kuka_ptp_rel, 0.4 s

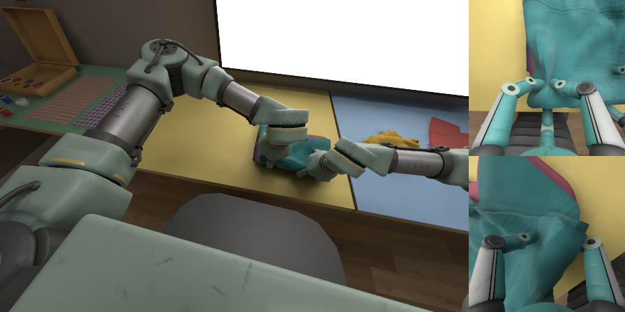R joints 84 45 -103 132 -158 96 62, 454 -178 35, 41 2 -91, -91 -4 -41, 22, tips 0 -25 141, 14 8 138, -14 8 138. L joints 95 9 -101 117 -144 106 19, 444 -22 96, 37 2 -93, 51 -84 18, 9, tips 0 12 143, 9 -6 143, -12 -5 143. Torso joints 318. Base. Camera 97 16 542, 56 14 -81, 24 -97 0

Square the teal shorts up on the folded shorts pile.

R: PTP_REL {A1 0.84, A2 0.02, A3 0.40, A4 0.68, A5 0.72, A6 0.79, A7 -0.13}
R: GRIP(47.1)
R: SET_thumb({thumb_x 0.0, thumb_y -18.5, thumb_z 8.4})
R: SET_index({index_x 24.1, index_y 13.8, index_z 12.6})
R: SET_middle({middle_x -25.3, middle_y 14.5, middle_z 13.4})
L: GRIP(11.8)
